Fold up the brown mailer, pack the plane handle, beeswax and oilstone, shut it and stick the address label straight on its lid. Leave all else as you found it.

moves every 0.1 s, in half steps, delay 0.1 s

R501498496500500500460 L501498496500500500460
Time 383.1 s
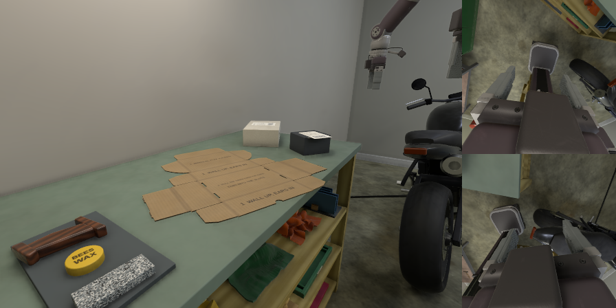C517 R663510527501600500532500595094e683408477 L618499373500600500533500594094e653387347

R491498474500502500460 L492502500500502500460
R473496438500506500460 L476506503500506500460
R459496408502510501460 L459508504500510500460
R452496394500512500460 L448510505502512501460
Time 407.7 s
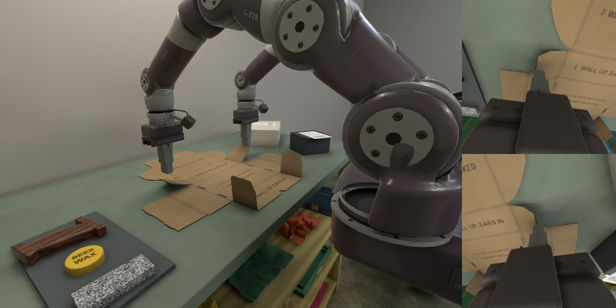C517 R514556468500600500565500576000e560464429 L453556398500600500565500576000e498465358

R521550521 L482550476
R508550507 L495550490
R499534498 L504534501
R494514492 L508514507
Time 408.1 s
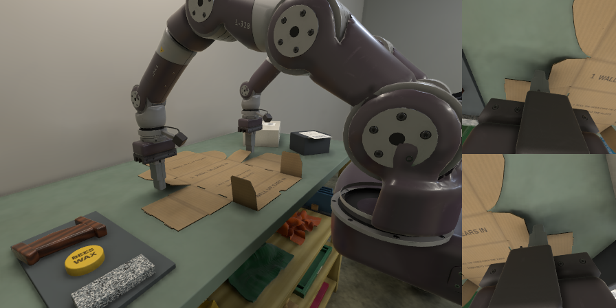C517 R517567472500600500566500576000e559469433 L450567394501600500565500576000e494470358

R495502488 L510502509
R495500488 L510500507
R496498493 L507498504
hold
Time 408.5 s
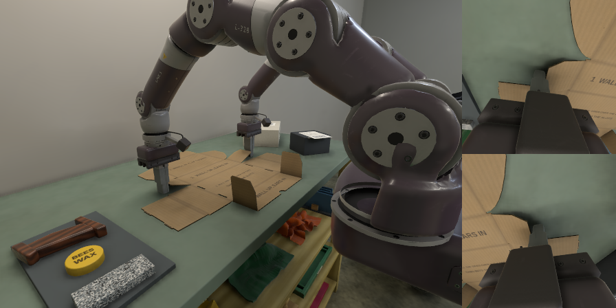C517 R516568470500600500565500576000e558470432 L451568396500600500565500576000e495471359

R499498498 L502498501
hold
R499496498 L504496501
R494478492497500503500 L508478507502500499500
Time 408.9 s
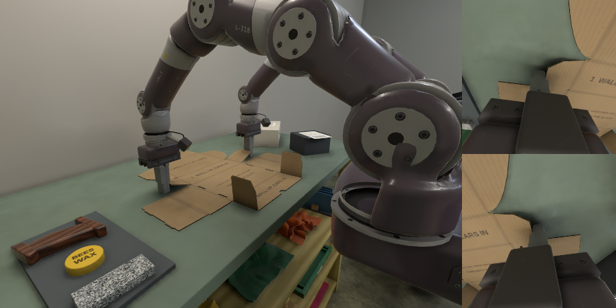C517 R515567470500600500565500576000e558470432 L452567396500600500565500576000e495470359

R490458484494500507500 L513458512508500494500
R484454476486500512500 L520454518514502488500
R481460473478500518500 L525460522520500481500
R476466470475500522500 L527468529525500478500
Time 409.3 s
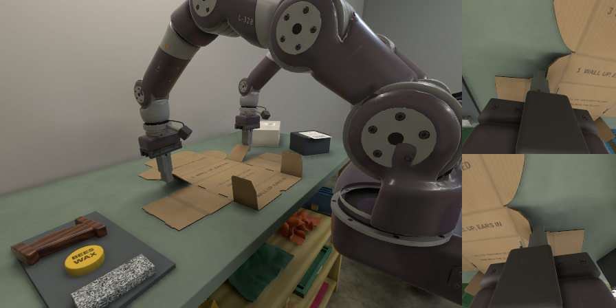C517 R512560466491599490565513575000e560466431 L455559400508599509565487575000e496466357

R472470467477500520500 L530470534525500480500
R470478462483500516500e501502502 L533478535519500485500e497490503
R470488460488500511500e491500495 L533488535511500491500e496494505
R470498462491500508500 L532500533508500494500
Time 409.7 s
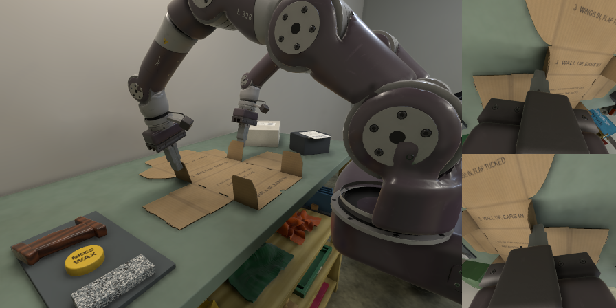C517 R505555458480595478562530572000e561464431 L462555407519595523562470572000e497464357

R470506466492500506500 L532506533506500493500
R472514467 L530514532
R474520467 L528522531502500499500
R478526470 L527528527
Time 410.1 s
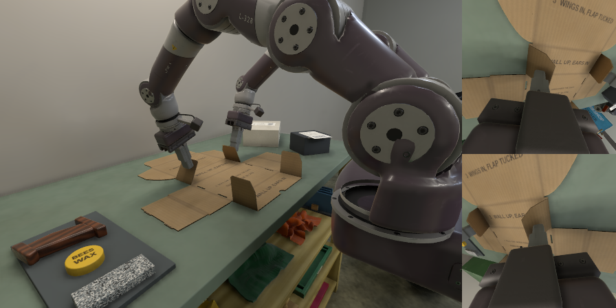C517 R499558451478594474562534571000e557466429 L468558415522594525561466571000e498466360

R482530476 L523530521
R489530482 L516528515
R491526487 L512526510
R496518493 L507518504
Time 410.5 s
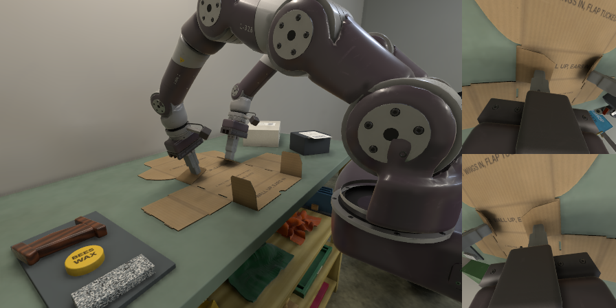C517 R496565447478594474562534571000e554470428 L471565419522594526561466571000e498470364

R499508498 L504508501
R505486504 L497486495
R517466513502500501500 L489466482
R544454542508500494500 L464454452492500506500
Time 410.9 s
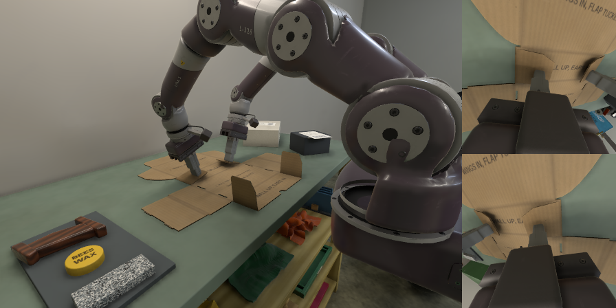C517 R497563448477594475562534571000e555469428 L470563417522594526561466571000e498468363

R572454567515500486500 L443454418483500514500
R598474569517500484500 L444472394483500516500
R614496557517500484500 L459496379483500516500
R623510549517500484500 L469510372483500516500
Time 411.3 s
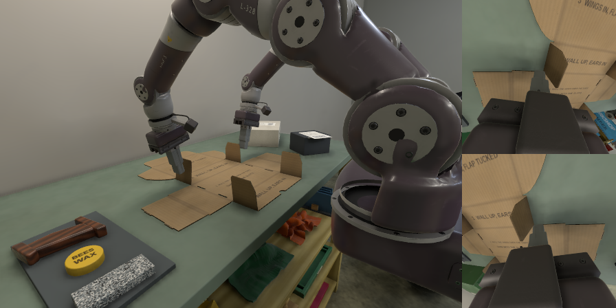C517 R516557462487598486564520574000e564461430 L459557397512598515564481574000e498461353

R625516544517500484500 L474516371481500513500
R627520542517500484500 L474518369481500513500
R623522541515500486500 L476520370483500514500
R607528532512500489500 L485528389486500511500
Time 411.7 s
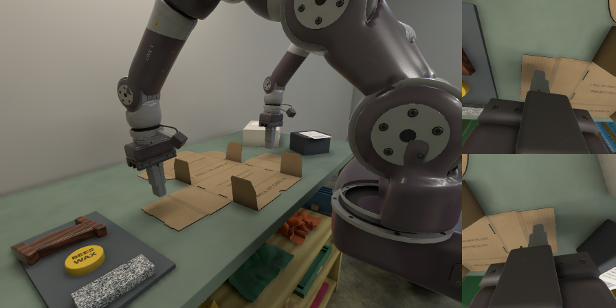C517 R541562471496600497565505575000e574456432 L454561370503600504565495576000e497456343

R586532519509500492500 L494532415
R548522508 L498522451495500503500
R518508501
hold
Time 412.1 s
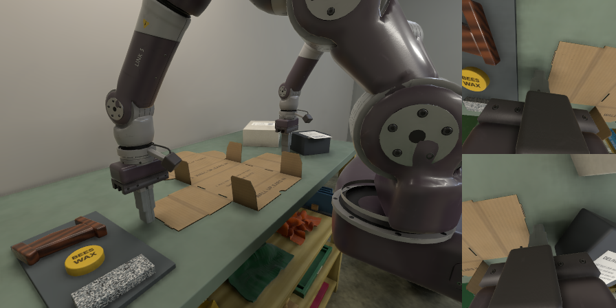C517 R553566474499600500566501576000e578456434 L453566358500600500565500576000e495457339

hold
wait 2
L502498499
R502498499 L503498497
hold
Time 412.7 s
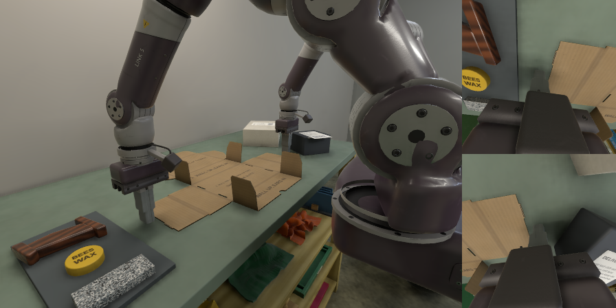C517 R553566474500600500565500576000e578456434 L453566358500600500565500576000e495457339

hold
hold
R497510495 L504510501
R493522489501498498500 L509522505502500501500
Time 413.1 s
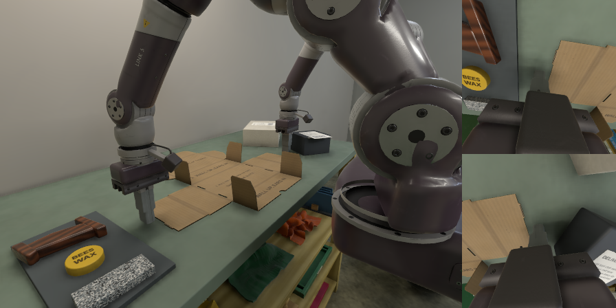C517 R553567473499600500566500576000e578457434 L453567358500600500565500576000e495457339

R491518487 L510518509
R491506489500500500500 L510506509
R491502489 L512504510
R493502489 L513502512
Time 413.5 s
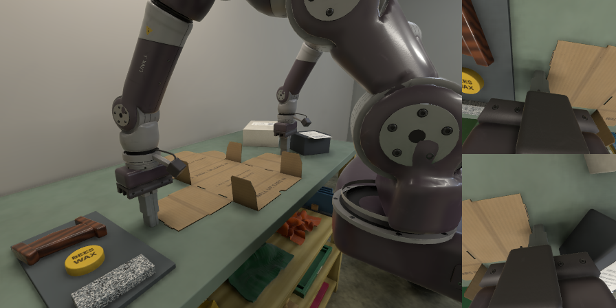C517 R551569471501600501565499576000e576458434 L455569360499600500565500576000e495458340

R493502489 L513502512
R495500490 L512500510
R496494493 L508496507
R497488491 L507488504
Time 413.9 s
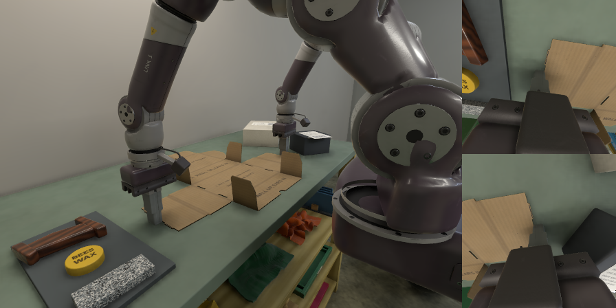C517 R550569470501600501565499576000e575458433 L456569361499600500565501576000e496457341

R495478490 L509476505
R493468488 L513468506
R492462485 L514464510
R491460483 L515460513
